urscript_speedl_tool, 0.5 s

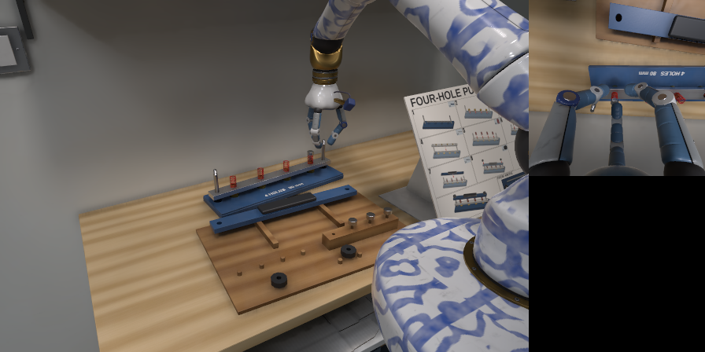R 135 358 919, -1 100 1, -100 -1 -3, 27, tips 0 -21 147, 19 11 147, -18 11 146. Base. Camera 488, -2 44 90, 100 4 0

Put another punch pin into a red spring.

speedl(in_tool([0.206, -0.097, -0.001, 0.00, -0.01, -0.01]), a=5)
rq_move(207)
set_thumb([0.000, 0.000, 0.000])
set_index([0.000, 0.000, 0.000])
set_middle([0.000, 0.000, 0.000])
set_base([0.000, 0.000, 0.000])
